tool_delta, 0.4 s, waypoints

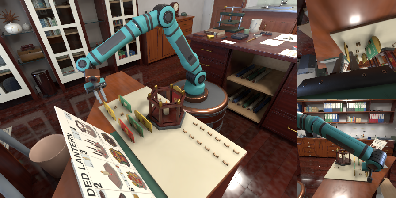R -282 481 671, 43 71 -56, 80 0 60, 18. Base. Camera 546, -3 58 81, 100 5 0

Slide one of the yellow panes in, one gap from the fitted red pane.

R517501517500500500500
